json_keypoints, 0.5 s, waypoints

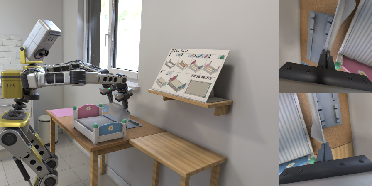R 618 -209 187, 28 27 -92, 89 28 35, 2. L 560 -23 189, 31 18 -93, -90 -28 -35, 2. Base. Camera 199 -1616 547, 34 93 -18, 94 -33 6
{"right": {"points": [585.2, -241.6, 297.7, 608.7, -212.3, 183.2, 628.2, -206.1, 190.8]}, "left": {"points": [523.4, -44.7, 300.7, 550.1, -25.9, 184.7, 570.1, -19.7, 192.5]}, "base": [0.0, 0.0, 0.000]}

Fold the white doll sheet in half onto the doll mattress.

{"right": {"points": [573.4, -243.1, 262.4, 598.5, -213.4, 148.5, 616.3, -207.8, 155.6]}, "left": {"points": [512.0, -46.6, 260.5, 540.1, -26.9, 145.1, 558.0, -21.4, 152.1]}}
